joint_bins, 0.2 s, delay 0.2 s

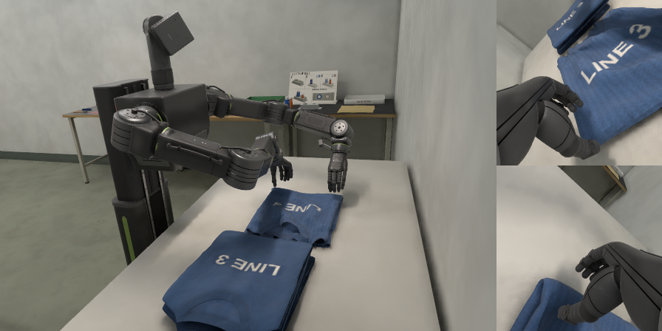R joints 69 -7 -95 92 -127 55 -154, 339 239 66, 0 -3 -100, 20 98 -3, 52, tips 13 7 104, 18 72 105, 3 71 105, -11 72 102, -23 74 92. L joints 66 46 -75 71 113 -71 -78, 544 227 67, -1 -2 -100, 5 100 -2, 51, tips 12 -7 104, 17 -71 106, 3 -71 105, -11 -72 102, -23 -74 91. Torso joints 700. Base. Camera 675 -932 583, -34 88 -34, 94 34 -8

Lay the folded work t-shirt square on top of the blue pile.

124 127 125 123 125 127 128 166 128 128 128 128 128 128 128 128 128 128 128 128 128 128 128 123 125 130 120 131 130 120 163 128 128 128 128 128 128 128 128 128 128 128 128 128 128 128 128 128 128 128
